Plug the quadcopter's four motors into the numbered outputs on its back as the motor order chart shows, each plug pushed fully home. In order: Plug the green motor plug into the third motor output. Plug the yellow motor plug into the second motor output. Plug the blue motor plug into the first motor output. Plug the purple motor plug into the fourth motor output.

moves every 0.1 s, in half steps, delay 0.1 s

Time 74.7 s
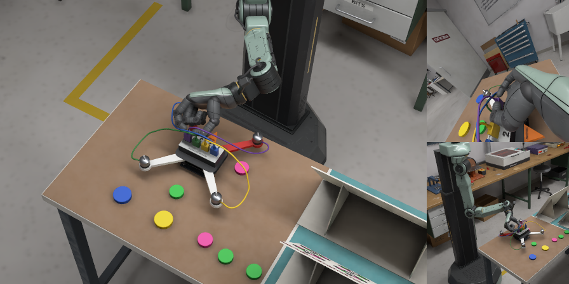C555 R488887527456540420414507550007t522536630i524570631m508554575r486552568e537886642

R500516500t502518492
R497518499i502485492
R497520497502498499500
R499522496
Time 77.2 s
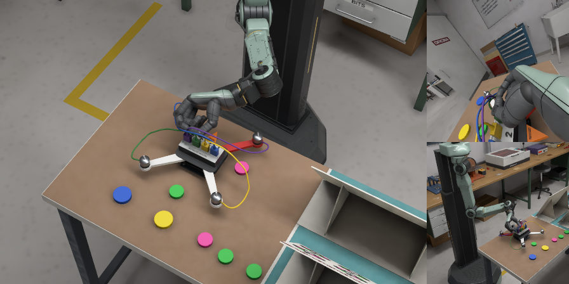C555 R488887526453540421415504553000t523548624i526564626m508553585r487548576e537886640

R502510499502500506500t499494504i498505505
R499512498502500506500t499495504m500499504
R499516498i499503502m500500502
R499520498
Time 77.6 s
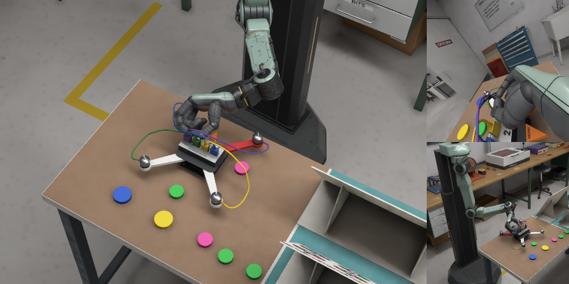C555 R488888526451539422415500553000t523545627i525568630m508552589r487548579e538886640

R497522497t498498503i499503502
R497524497t498497503
hold
Rt497496503
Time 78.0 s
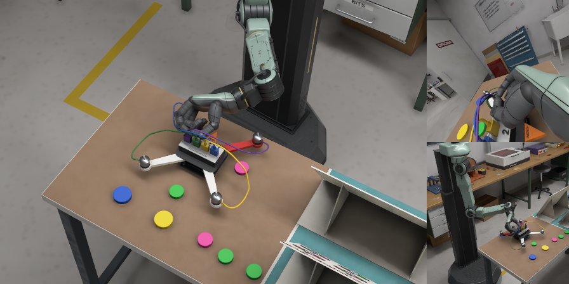C555 R488889526451538421415500553000t524546627i525569630m508552590r487548579e538886640

R496512495i499503502
R496500495t496493504i499505503
R496496495
R499492496t496493503i499504501
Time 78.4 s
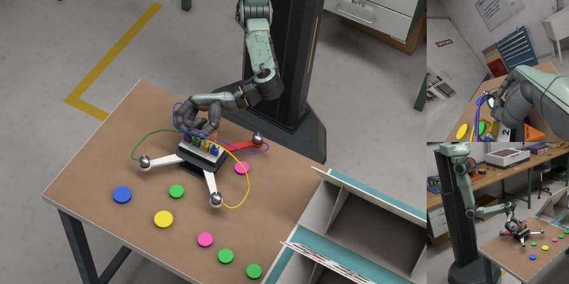C555 R488888526452539422415500553000t523544629i524571632m508552590r487548579e538886640

Rt497494502
hold
Ri500500499
Rt500498500i500499499
R500500500t501499500
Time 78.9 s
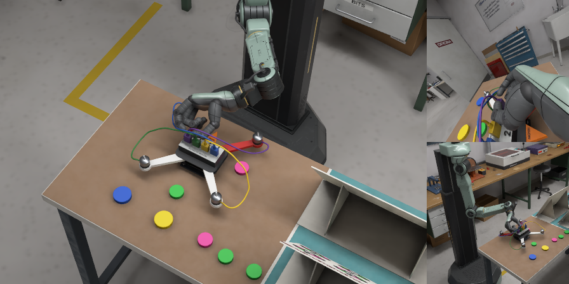C555 R488887526452539422415501553004t520539630i524573631m508552590r487548579e538886640

R505498509i500498499
R511494519t501500500
R519484536t501502499
R526474548t502500499i500502500
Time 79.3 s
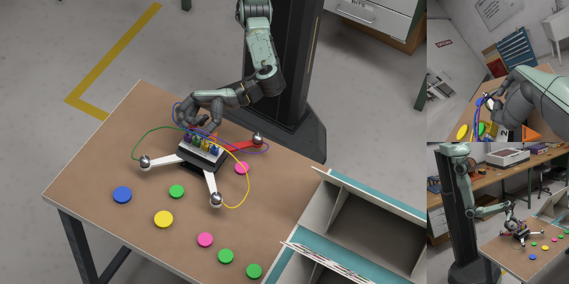C555 R490886529451539422415500553004t521539630i524572631m508552590r487548579e538886642

R532466559t501496499i499506500
R535460562t501492500i499509500
R531460557t500490500i499511500
R526464548t500489500i499511500
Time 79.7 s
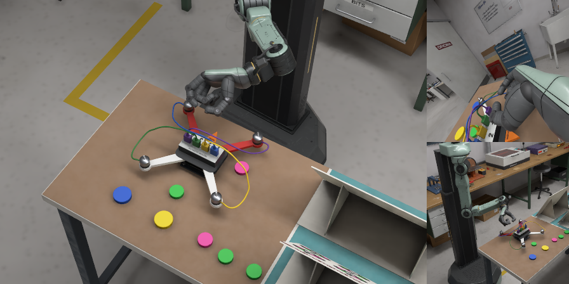C555 R498878542452539422415501553012t522534629i523579631m508552590r487548579e536886651

R520472537t499489501i498510501
R515480529
R507488514
R503496503t500499501
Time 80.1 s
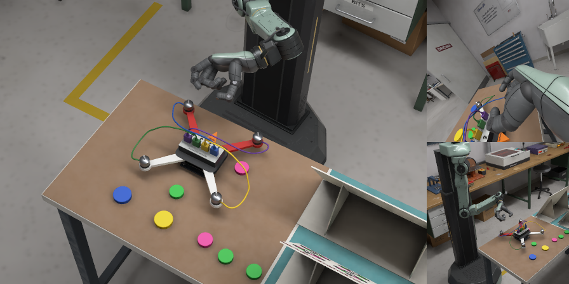C555 R502873550452539422415500553030t521522630i522590631m508552590r487548579e535886656

hold
hold
hold
hold
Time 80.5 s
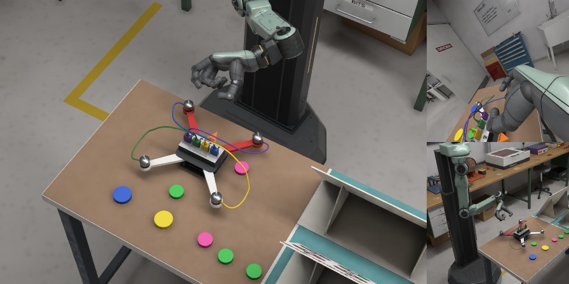C555 R502872550452539422415500553030t522522631i522590632m508552590r487548579e535886656

hold
hold
hold
hold
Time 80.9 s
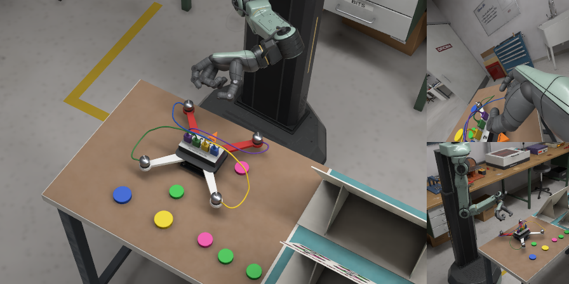C555 R502872550451539422415500553030t522522631i522590632m508552590r487548579e535886656

done
